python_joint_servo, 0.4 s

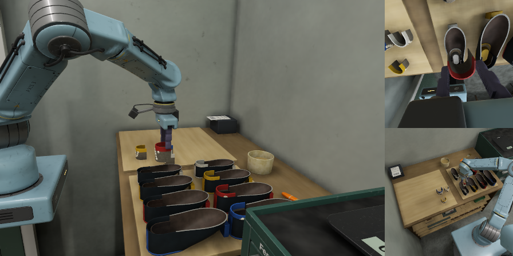R joints 55 50 77 113 -77 78 19, 508 -45 148, -1 0 -100, 6 -100 0, 47. Torso joints 468. Camera 357 -820 416, 29 92 -28, 96 -29 3
arm.servo_j([0.961, 0.875, 1.340, 1.967, -1.341, 1.367, 0.334])
arm.gripper.move(0.047)
torso.move(0.468)

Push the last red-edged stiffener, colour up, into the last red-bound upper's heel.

arm.servo_j([1.220, 0.877, 1.334, 1.965, -1.346, 1.377, 0.116])
arm.gripper.move(0.042)
